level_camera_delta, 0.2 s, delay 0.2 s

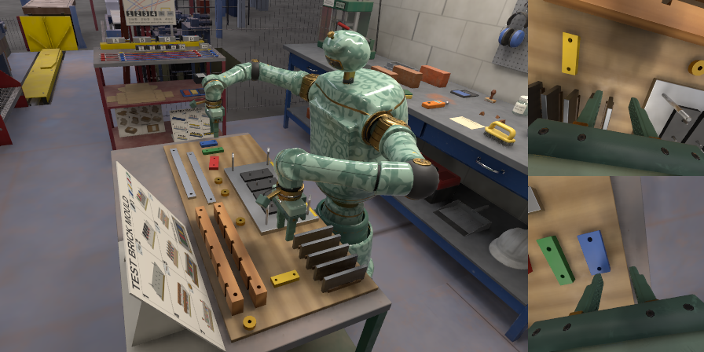R -187 648 1345, 0 100 0, -40 0 92, 44. L 90 616 687, 0 100 -1, -39 1 92, 44. Base. Camera 1564, 3 54 84, 100 -5 0

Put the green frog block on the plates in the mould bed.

R500499497501500500500 L500502497501500500500 B528579500
